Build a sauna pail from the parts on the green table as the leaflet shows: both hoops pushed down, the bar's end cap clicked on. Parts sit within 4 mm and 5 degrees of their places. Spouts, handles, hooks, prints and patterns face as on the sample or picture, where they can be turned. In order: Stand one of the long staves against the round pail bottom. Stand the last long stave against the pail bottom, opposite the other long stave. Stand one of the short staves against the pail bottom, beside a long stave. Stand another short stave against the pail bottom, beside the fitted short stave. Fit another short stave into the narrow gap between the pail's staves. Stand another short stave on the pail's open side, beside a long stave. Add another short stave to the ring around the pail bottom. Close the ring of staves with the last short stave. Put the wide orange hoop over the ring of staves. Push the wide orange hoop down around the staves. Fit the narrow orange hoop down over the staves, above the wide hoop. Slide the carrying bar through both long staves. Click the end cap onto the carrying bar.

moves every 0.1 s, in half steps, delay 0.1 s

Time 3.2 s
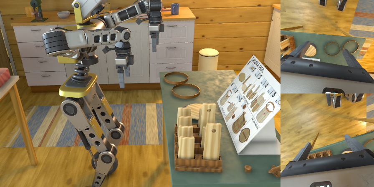C529 R472638532500600500515500599110e417575486 L511621597500600500515500599110e502579667

hold
B500500497
B500500490
B500500480
B500500470
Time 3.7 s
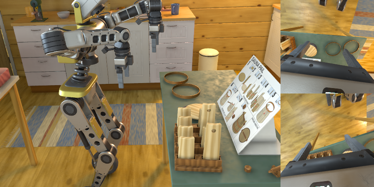C529 R471638531500600500517500598110e415575486 L510621595500600500517500599110e502579666

B500500461
R498500499 L499500498 B500500452
B500500444
B500500436
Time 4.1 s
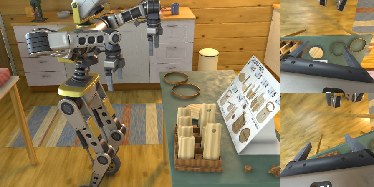C529 R460638524500600500529500596110e402576486 L507621583500600500529500596110e508579656

B499500430
R498500499 B499500426
B500500422
B500500419
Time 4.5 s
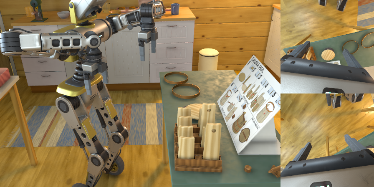C529 R440638516500600500549500587110e376576491 L499621563500600500549500587110e514579635

L501500498 B500500418
B500500418
B500500419
B499500421
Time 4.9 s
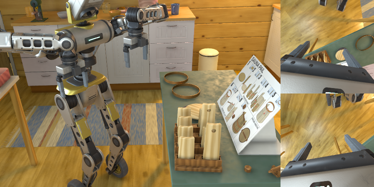C529 R419638511500600500566500575110e348576503 L486621545500600500566500575110e517579609

B499500425
R500500500 B500500430
B500500437
B500500444
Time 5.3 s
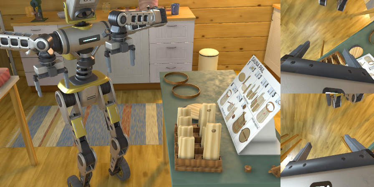C529 R394638512500600500582500557110e325576519 L468621529500600500582500557110e514579586

L502500501 B500500452
B500500460
L502500501 B500500469
R502500501 B500500479
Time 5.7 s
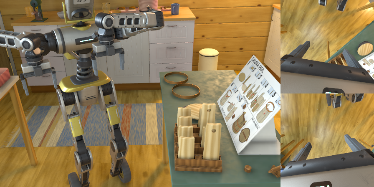C529 R381638515500600500589500545110e312576533 L456621522500600500589500545110e509579571

L501500502 B500500489
R502500499 B504500496
L502500501 B516500498
B531500495
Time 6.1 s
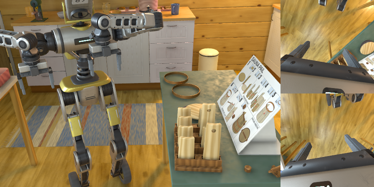C529 R379638516500600500591500542110e310576537 L454621520500600500591500542110e507579567

B545500491
B554499489
B558499489
B558499489
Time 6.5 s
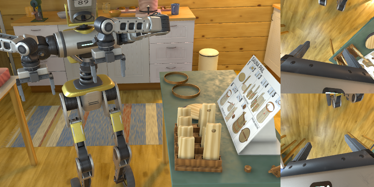C529 R384638498500600500592500540110e315575523 L460621501500600500592500540110e513579549

B552500490
B541500491
B527500494
B512500498
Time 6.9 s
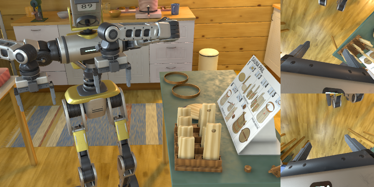C529 R390638481500600500593500537110e322575506 L465621482500600500593500538110e521579526

B503500504
B501500511
B503500520
B506500530
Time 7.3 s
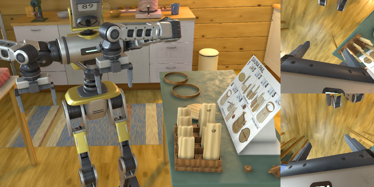C529 R392638478500600500592500539110e324575502 L467621480500600500592500539110e522579524

R502500499 B509500539
L502500501 B510500546
B512501553
L502500501 B513501560
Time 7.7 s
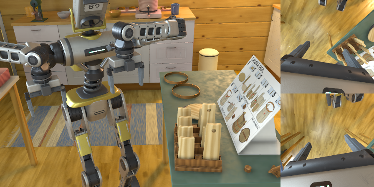C529 R405638471500600500587500550110e333575488 L480621482500600500587500550110e528579531

B514501567
R502500501 B515501572
B516501576
B517501579
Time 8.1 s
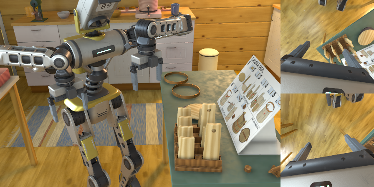C529 R426638464500600500577500564110e354575466 L497621488500600500577500564110e537579546

B517501582
B517501583
B517502584
B518502583
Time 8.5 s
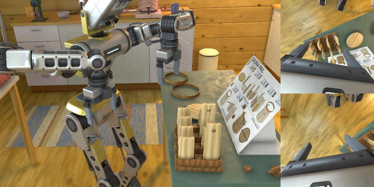C529 R459638461500600500557500582110e385575446 L522621502500600500557500582110e544579567

L501500502 B518501582
B517501579
B515501576
L498500499 B514501571
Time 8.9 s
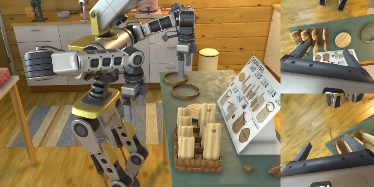C529 R485638464500600500538500592110e421575433 L538621518500600500538500592110e546579589

B514501566
B513501560
B511501553
B509500546
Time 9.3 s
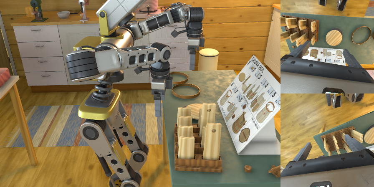C529 R511638474500600500517500598110e451575429 L550621538500600500517500599110e543579607

B508500538
R499500498 B506500529
L501500498 B504500520
B502500511
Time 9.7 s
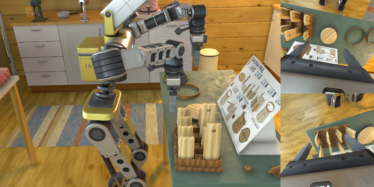C529 R522638480500600500507500600110e469575429 L554621548500600500507500600110e539579617

hold
hold
hold
hold
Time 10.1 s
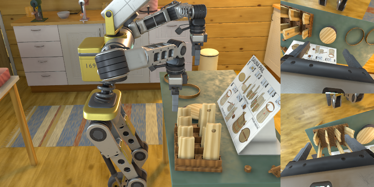C529 R523638480500600500506500600110e472575430 L554621549500600500506500600110e539579618

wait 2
R501500498
R501500496500502500500
R502500492502506499500
R503500488504508499500e485508494
R502500486504510499500e483506495
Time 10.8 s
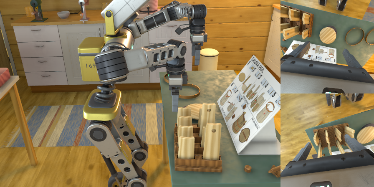C529 R523638480501600501508499600110e471577429 L554621549500600500506500600110e539579618

R502500486505510497500e481510494
R502500484505512497500e479518492
R505502483507514498500e480524490
R506504481509514498500e478526490
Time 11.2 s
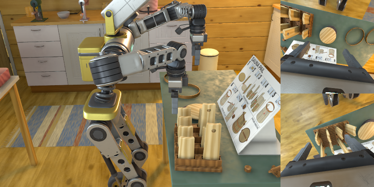C529 R524638477502600505515495599110e467579428 L554621549500600500506500600110e539579618

R507504483511514497500e477526491
R506506485511514497500e480534490
R508510488513514499500e484540489
R509512490515512500500e488542490
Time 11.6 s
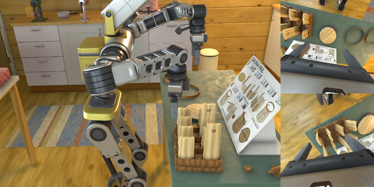C529 R525639473505599512525487596110e463586426 L554621549500600500506500600110e539579618

R510514495515512498500e491544493
R512514501515510498500e496548493
R514516508515508500500e506548493
R515518513514504502500e514548494
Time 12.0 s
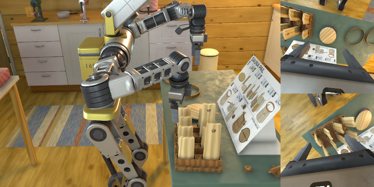C529 R527641472507597523533476591110e461595424 L554621549500600500506500600110e539579618

R518518518516502502500
R521516523514498502500e525544499 Le498500499
R523516529512496501500e533540501
R527514537510494501500e546538505
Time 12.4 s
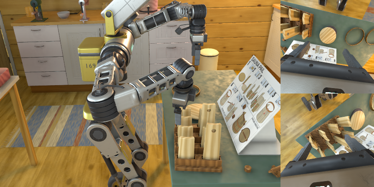C529 R530645475506595532536468588110e464605423 L554621549500600500506500600110e539579618

R526514539508492502500e548528506
R524512538505490504500e550520508
R524508540501488502500e557514512
R524506538498488501500e555502512
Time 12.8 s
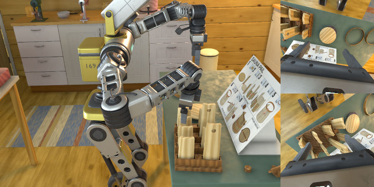C529 R536648483503592539531462587110e475611424 L554621549500600500506500600110e539579618

R523504536496486501500e554496513
R522504533492486500500e554492515
R521502529489488501500e553484517
R523500523485488500500e549472516
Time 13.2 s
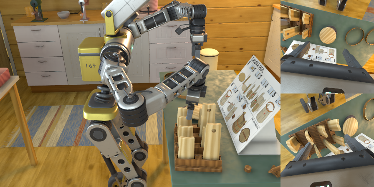C529 R541649491498593536522466591110e487611427 L554621549500600500506500600110e539579618

R520498518484488499500e547466518
R520498512484490499500e543466518
R519496506482492499500e536464519 Le498498499
R518494501480494496500e532460520
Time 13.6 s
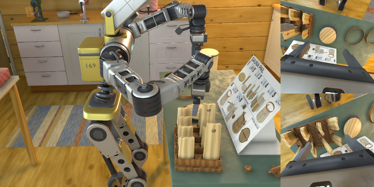C529 R546649495495597524514477596110e497605431 L554621549500600500506500600110e539579618

R517494499480496496500e526460518
R516492494482496497500e520460516
R515492492482496497500e520464518
R513490489484498498500e513466514
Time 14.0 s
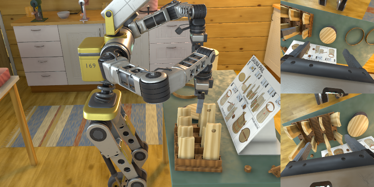C529 R549648494496599510510490599110e503596435 L554621549500600500506500600110e538578618

R512490489487498496500e509468513
R512492489488498497500e505472510
R509494490488500497500e507478510
R507494491490500497500e504484507
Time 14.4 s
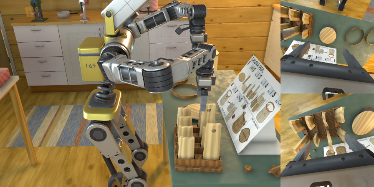C529 R552646492499600500509501600110e505590438 L554621549500600500506500600110e538578618

R504496495494500498500e503490505
R503498497
hold
R500500500
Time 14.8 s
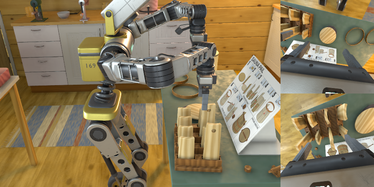C529 R553645491500600495509505599110e506587439 L554621549500600500506500600110e539578618

hold
hold
R506494502498500501500 L502500501500488500500
R511490505498502501460 L501504502500474500500
R524494509498502499460 L503524503500454500500
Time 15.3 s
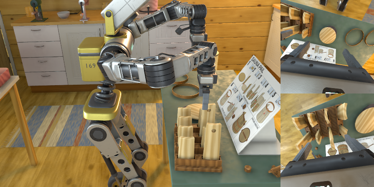C529 R554644491499600494509506599110e506587440 L555621549500600500500500600110e538578618

R534502512498502499460 L505546505500436500500
R532506511498500501460 L507568506500422500500
R521506508498500499466 L509582507500416500500
R510504503 L509594507500412500500
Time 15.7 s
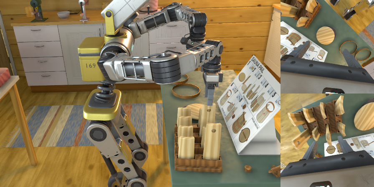C529 R560644493499600492510508599052e511586444 L556632550500600500453500588110e539581620

L509600507500412500500
L509604507498414499500
L509602507498414499500
L509602507500412500500
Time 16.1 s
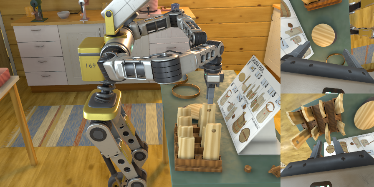C529 R561645493499600492510508599036e512586444 L558654551500600500410500543110e541589621

L511602505500412500500
L512598503500414500500
L510590503500414500500
L507576504501416498500
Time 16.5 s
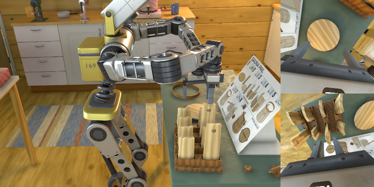C529 R561645493499600492510508599036e512586444 L560675552499600500402499481110e543599620

L507560504501426498500e502524492
L507540504500454500500
L505522504
L503510503
